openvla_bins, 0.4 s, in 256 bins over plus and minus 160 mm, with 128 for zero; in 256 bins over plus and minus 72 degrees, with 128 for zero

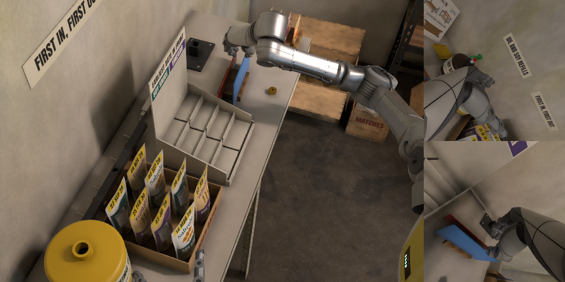R 90 -273 1613, 16 24 96, -93 -30 23, 24, tips 15 31 134, 25 70 135, 6 71 135, -11 71 131. L -79 235 968, -31 -77 56, 93 -38 -1, 104, tips 9 10 133, 25 -112 135, 7 -113 135, -11 -113 131. Base. Camera 1294, 0 -61 -79

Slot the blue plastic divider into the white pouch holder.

128 138 142 128 128 128 59 128 128 128 128 128 128 128 128 128 128 128 128 128 128 128 128 128 128 255 128 128 128 128 128 128 128 128 128 128 128 128 128 128 128
